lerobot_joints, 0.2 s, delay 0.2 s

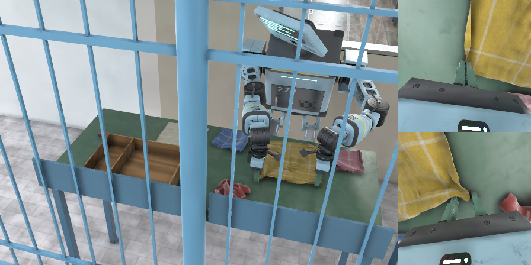R joints 119 -8 -80 11 82 -90 -71, 695 -96 13, -2 3 -100, 100 1 -2, 32. L joints 119 20 -87 60 85 -84 -49, 672 145 21, 11 -5 -99, -99 -1 -11, 2. Torso joints 343. Base. Camera 2039 36 1170, -79 -23 -58, -28 96 0
{"right_j1.pos": 119.3, "right_j2.pos": -8.3, "right_j3.pos": -80.3, "right_j4.pos": 10.8, "right_j5.pos": 81.7, "right_j6.pos": -90.4, "right_j7.pos": -71.3, "right_grip.pos": 29, "left_j1.pos": 119.2, "left_j2.pos": 19.5, "left_j3.pos": -86.8, "left_j4.pos": 60.5, "left_j5.pos": 85.3, "left_j6.pos": -84.4, "left_j7.pos": -48.9, "left_grip.pos": 2, "t1.pos": 343.0, "forward.pos": 0.0, "left.pos": 0.0, "turn_left.pos": 0.0}

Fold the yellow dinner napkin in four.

{"right_j1.pos": 117.5, "right_j2.pos": -2.6, "right_j3.pos": -79.3, "right_j4.pos": 23.2, "right_j5.pos": 80.4, "right_j6.pos": -91.1, "right_j7.pos": -65.0, "right_grip.pos": 21, "left_j1.pos": 118.7, "left_j2.pos": 19.3, "left_j3.pos": -86.6, "left_j4.pos": 60.1, "left_j5.pos": 85.0, "left_j6.pos": -84.4, "left_j7.pos": -49.2, "left_grip.pos": 0, "t1.pos": 345.3, "forward.pos": 0.0, "left.pos": 0.0, "turn_left.pos": 0.0}
